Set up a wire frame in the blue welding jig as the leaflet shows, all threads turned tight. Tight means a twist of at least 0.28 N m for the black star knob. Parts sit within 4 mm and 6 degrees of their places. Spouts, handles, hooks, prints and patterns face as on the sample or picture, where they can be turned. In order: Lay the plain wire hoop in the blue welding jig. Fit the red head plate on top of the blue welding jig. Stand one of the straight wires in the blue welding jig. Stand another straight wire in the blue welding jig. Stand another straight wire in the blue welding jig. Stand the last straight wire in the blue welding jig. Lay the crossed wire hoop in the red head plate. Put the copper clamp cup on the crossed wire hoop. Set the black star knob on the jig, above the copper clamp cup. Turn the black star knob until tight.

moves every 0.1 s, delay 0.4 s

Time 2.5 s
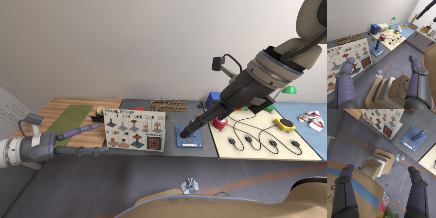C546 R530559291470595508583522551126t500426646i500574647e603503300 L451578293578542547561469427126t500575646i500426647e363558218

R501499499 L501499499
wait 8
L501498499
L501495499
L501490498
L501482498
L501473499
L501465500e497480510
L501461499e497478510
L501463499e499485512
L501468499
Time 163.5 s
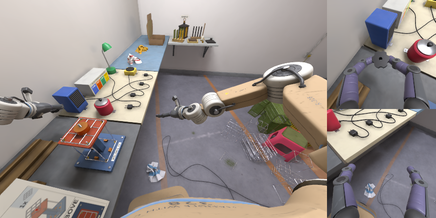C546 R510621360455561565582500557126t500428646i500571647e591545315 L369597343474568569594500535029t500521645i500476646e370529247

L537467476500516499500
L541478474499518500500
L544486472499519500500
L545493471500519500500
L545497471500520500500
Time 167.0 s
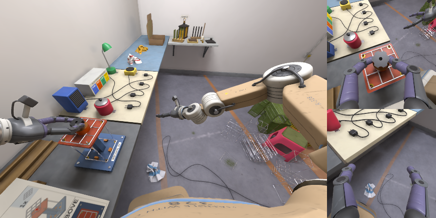C546 R510621361455561565582500557126t500428646i500571647e591545315 L425581308534568565589500455029t500521645i500476646e363527223

hold
hold
hold
hold
Lt500488496i500519494
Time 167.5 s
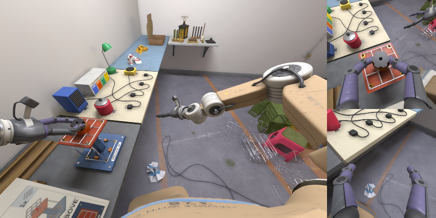C546 R510621361455561565582500557126t500428646i500571647e591545315 L425581308534568565589500454029t500522645i500476646e363527223

Lt500497499i500505499
Lt500502500i500499500
Lt500503500i500497500
Lt500508500i500494500
Lt500509500i500493500
Lt500507500i500495500
Lt500503500i500498500
L501499499499500501500
L501499499497500502500
L501498500493500504500
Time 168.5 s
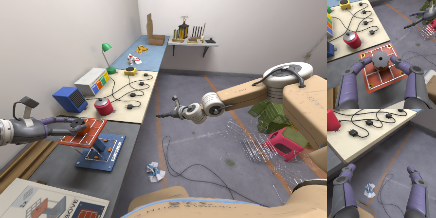C546 R510621361455561565582500557126t500428646i500571647e591545315 L425581308534568565589500455045t500531646i500469646e363527223

L502497501488500506500
L502496501484500508500
L502496501483500509500
L501496501483500509500
L501497501484500509500
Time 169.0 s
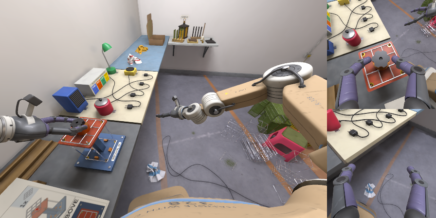C546 R510621361455561565582500557126t500428646i500571647e591545316 L425581308531574560589500454048t500532646i500468646e364524227

L501497502483500509500
L502498502483500509500
L502498502483500509500
L501498501483500509500
L501498501484500509500e540486529
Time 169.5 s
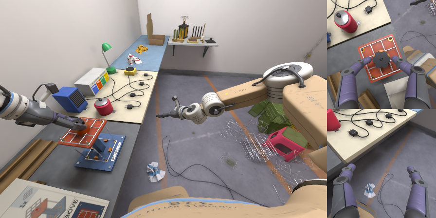C546 R510621360455561565582500557126t500428646i500571647e591545315 L425581308518592534589500454048t500532646i500468646e374509243

L501499500488500507500
L501498500492493504500e526491514
L500499499496473502500
L499499499499454501500e506499504
L500499499501446500500e502500501
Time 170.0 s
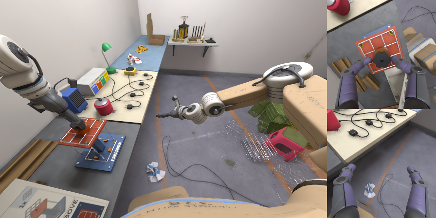C546 R510621360455561565582500557126t500428646i500571647e591545315 L424581309502600503589500454048t500532646i500468646e395499260

L500498499501445500500
L500499498500446500500e501501502
L500499498500445500500
L500499499500445500500e502500502
L500499499500444500500e503500502
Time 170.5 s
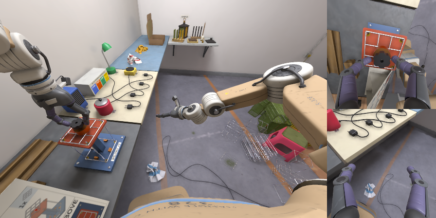C546 R510620360455561565582500557126t500428646i500571647e591545315 L424580309500600500596500527048t500532646i500468646e398498262

L500499499500444500500
L501498499500445500500e502500502
L500499498500444500500
L500499498500445501500e503499501
L500499498500444500500
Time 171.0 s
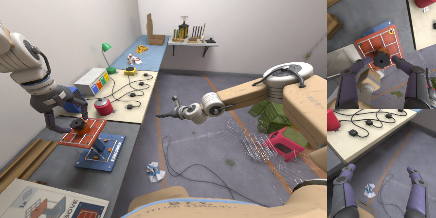C546 R510621360455561565582500557126t500428646i500571647e591545315 L424581309500600500529500596048t500532646i500468646e398499262

L500499499500445500500e503500502
L500499499500445500500e504498502
L500499498500445500500
L501498498500445500500e501501502
L500499499500446500500
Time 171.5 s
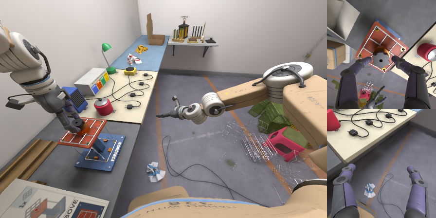C546 R510621360455561565582500557126t500428646i500571647e591545315 L424581309500600500441500581048t500532646i500468646e398498262

L500499499500445500500e503501502
L500499498500445500500e503499501
L500498498500445500500
L501498499500444500500e502500502
L500500499500445500500
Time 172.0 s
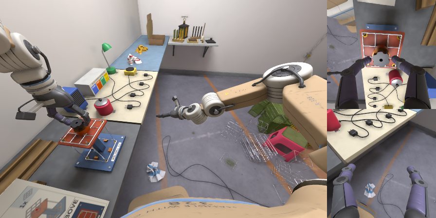C546 R510621360455561565582500557126t500428646i500571647e591545315 L424581309500600500400500494048t500532646i500468646e398499262

L500499498500445500500t500495500i500504500e501501502
L500499498500444500500
L500499498500451500500i500504500e503498501
L500499499500472500500t500496500i500504500
Lt500496500i500504500
